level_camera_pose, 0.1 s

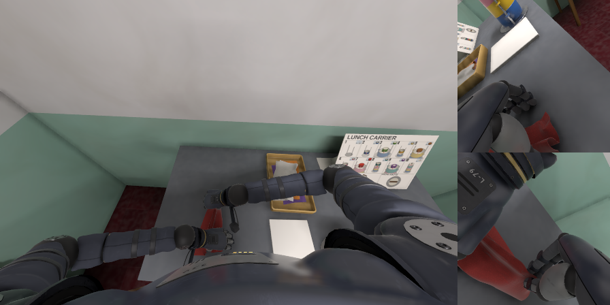R -62 705 208, 4 98 20, -100 5 -2, 0, tips 14 38 125, 20 53 126, 4 50 126, -12 47 122, -27 49 110. L -42 770 56, 1 100 0, -100 1 -2, 78, tips 15 4 124, 21 -90 126, 4 -89 125, -13 -90 121, -28 -92 108. Base. Head -9 54. Camera 784, 0 81 58, 100 0 0
R485676302504598520400505498000t500500500i500500500m500500500r500500500l500500500 L489692264501600500400501498078t500500500i500500500m500500500r500500500l500500500 B500500500 E500500

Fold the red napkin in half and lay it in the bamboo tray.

Rt503521492i500488496m500494498 L489693264502600500400502498074t501494500m500498500 E500499
